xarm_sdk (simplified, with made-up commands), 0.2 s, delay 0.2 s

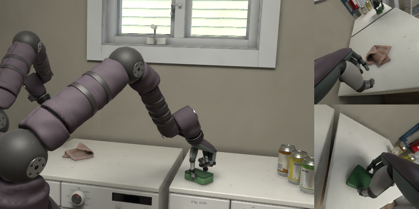R 754 9 29, -1 0 -100, 98 18 -1, 27, tips 15 10 140, 15 68 142, 7 35 78, -9 33 69, -22 32 61. L 409 620 94, 0 0 -100, -87 50 0, 15, tips 15 -20 139, 15 -64 140, 7 -35 80, -9 -32 70, -22 -32 63. Camera -119 -981 467, 56 82 -14, 83 -56 4
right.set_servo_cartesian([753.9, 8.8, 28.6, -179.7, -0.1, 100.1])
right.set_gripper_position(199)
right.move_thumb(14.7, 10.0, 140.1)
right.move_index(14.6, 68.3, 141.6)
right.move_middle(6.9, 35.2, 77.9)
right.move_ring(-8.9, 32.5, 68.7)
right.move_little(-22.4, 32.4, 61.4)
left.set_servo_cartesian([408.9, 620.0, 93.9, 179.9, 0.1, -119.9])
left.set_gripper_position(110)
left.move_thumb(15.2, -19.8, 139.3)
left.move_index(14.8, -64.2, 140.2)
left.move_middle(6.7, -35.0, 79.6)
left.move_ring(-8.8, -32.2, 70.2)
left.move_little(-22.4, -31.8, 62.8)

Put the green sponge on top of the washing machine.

right.set_servo_cartesian([753.8, 9.3, 23.8, -179.8, -0.1, 100.1])
right.set_gripper_position(85)
right.move_thumb(14.7, 15.6, 139.8)
right.move_index(15.6, 62.9, 140.3)
right.move_middle(6.9, 35.2, 78.0)
right.move_ring(-8.9, 32.6, 68.7)
right.move_little(-22.4, 32.4, 61.5)
left.set_servo_cartesian([409.0, 619.9, 94.0, 179.9, 0.0, -119.9])
left.set_gripper_position(109)
left.move_thumb(15.3, -19.7, 139.3)
left.move_index(14.7, -64.4, 140.2)
left.move_middle(6.6, -35.0, 79.1)
left.move_ring(-8.8, -32.5, 70.1)
